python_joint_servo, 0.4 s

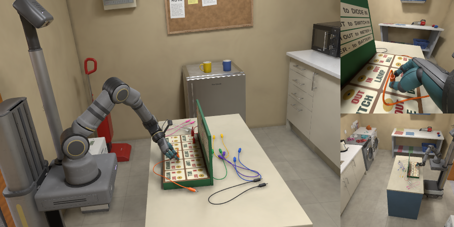R joints -20 43 26 107 109 -75 25, 459 137 64, 64 -10 -76, -21 -98 -4, 2, tips 12 28 105, 17 47 106, 6 37 53. Torso joints 542. Base. Camera 420 -1040 756, 2 93 -37, 99 -6 -9
arm.servo_j([-0.342, 0.746, 0.449, 1.870, 1.899, -1.317, 0.443])
arm.gripper.move(0.002)
arm.move_thumb(0.012, 0.028, 0.105)
arm.move_index(0.017, 0.047, 0.106)
arm.move_middle(0.006, 0.037, 0.053)
torso.move(0.542)
base.move(0.000, 0.000, 0.000)

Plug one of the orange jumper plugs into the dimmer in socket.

arm.servo_j([-0.354, 0.781, 0.438, 1.858, 1.885, -1.314, 0.465])
arm.gripper.move(0.000)
arm.move_thumb(0.013, 0.046, 0.099)
arm.move_index(0.016, 0.030, 0.098)
arm.move_middle(0.006, 0.037, 0.052)
